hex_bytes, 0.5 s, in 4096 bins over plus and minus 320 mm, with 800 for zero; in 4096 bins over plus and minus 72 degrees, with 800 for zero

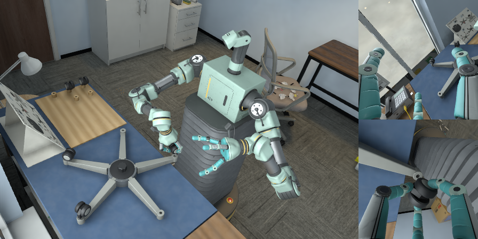R 99 1068 984, 31 94 16, 84 -34 42, 39, tips 0 -20 145, 28 15 145, -28 15 145. L 183 806 731, -97 8 -22, -22 4 97, 142, tips 0 82 147, 71 -41 147, -71 -41 147. Base. Camera 1172, 8 66 75, 99 -12 0

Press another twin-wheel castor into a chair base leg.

80E7CE831800800800D46800800800800800800800800800800800800800800800000800800800800800800800800800800800800
